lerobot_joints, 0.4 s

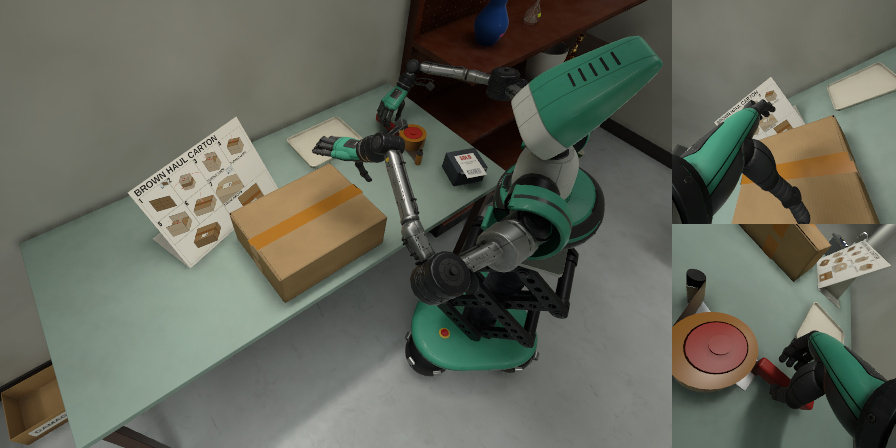R joints 82 54 -76 59 117 -72 -74, 595 -336 58, 1 0 -100, 32 95 1, 38, tips 16 21 124, 21 73 125, 4 73 125, -12 73 121, -28 75 109. L joints 118 66 -87 114 76 -67 44, 549 202 304, 18 -8 -98, -97 17 -19, 96, tips 15 36 106, 21 -130 107, 4 -130 108, -13 -131 104, -31 -125 84. Torso joints 216. Base. Camera 201 933 1104, 27 -53 -80, -89 -46 1
{"right_j1.pos": 82.3, "right_j2.pos": 53.6, "right_j3.pos": -75.6, "right_j4.pos": 59.5, "right_j5.pos": 116.5, "right_j6.pos": -72.0, "right_j7.pos": -73.8, "right_grip.pos": 39, "right_thumb_x.pos": 15.6, "right_thumb_y.pos": 20.5, "right_thumb_z.pos": 124.1, "right_index_x.pos": 20.6, "right_index_y.pos": 73.4, "right_index_z.pos": 125.5, "right_middle_x.pos": 3.7, "right_middle_y.pos": 73.1, "right_middle_z.pos": 125.0, "right_ring_x.pos": -12.4, "right_ring_y.pos": 73.3, "right_ring_z.pos": 121.1, "right_little_x.pos": -27.8, "right_little_y.pos": 75.5, "right_little_z.pos": 109.1, "left_j1.pos": 117.8, "left_j2.pos": 65.9, "left_j3.pos": -86.7, "left_j4.pos": 114.2, "left_j5.pos": 76.0, "left_j6.pos": -66.6, "left_j7.pos": 43.7, "left_grip.pos": 100, "left_thumb_x.pos": 15.1, "left_thumb_y.pos": 35.9, "left_thumb_z.pos": 105.9, "left_index_x.pos": 21.0, "left_index_y.pos": -129.6, "left_index_z.pos": 107.1, "left_middle_x.pos": 3.9, "left_middle_y.pos": -130.4, "left_middle_z.pos": 108.3, "left_ring_x.pos": -12.5, "left_ring_y.pos": -130.9, "left_ring_z.pos": 104.4, "left_little_x.pos": -30.6, "left_little_y.pos": -124.8, "left_little_z.pos": 83.7, "t1.pos": 216.2, "forward.pos": 0.0, "left.pos": 0.0, "turn_left.pos": 0.0}

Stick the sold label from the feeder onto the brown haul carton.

{"right_j1.pos": 89.4, "right_j2.pos": 55.3, "right_j3.pos": -76.0, "right_j4.pos": 62.0, "right_j5.pos": 116.5, "right_j6.pos": -77.3, "right_j7.pos": -68.8, "right_grip.pos": 40, "right_thumb_x.pos": 15.6, "right_thumb_y.pos": 20.6, "right_thumb_z.pos": 124.1, "right_index_x.pos": 20.4, "right_index_y.pos": 74.0, "right_index_z.pos": 125.4, "right_middle_x.pos": 3.7, "right_middle_y.pos": 73.8, "right_middle_z.pos": 124.9, "right_ring_x.pos": -12.4, "right_ring_y.pos": 73.3, "right_ring_z.pos": 121.0, "right_little_x.pos": -27.7, "right_little_y.pos": 75.6, "right_little_z.pos": 109.1, "left_j1.pos": 117.8, "left_j2.pos": 65.9, "left_j3.pos": -86.7, "left_j4.pos": 114.2, "left_j5.pos": 76.0, "left_j6.pos": -66.6, "left_j7.pos": 43.7, "left_grip.pos": 100, "left_thumb_x.pos": 15.2, "left_thumb_y.pos": 35.9, "left_thumb_z.pos": 105.9, "left_index_x.pos": 21.2, "left_index_y.pos": -129.8, "left_index_z.pos": 107.1, "left_middle_x.pos": 3.9, "left_middle_y.pos": -130.5, "left_middle_z.pos": 108.3, "left_ring_x.pos": -12.5, "left_ring_y.pos": -130.4, "left_ring_z.pos": 104.8, "left_little_x.pos": -30.3, "left_little_y.pos": -125.0, "left_little_z.pos": 83.7, "t1.pos": 215.9, "forward.pos": 0.0, "left.pos": -0.2, "turn_left.pos": 0.0}
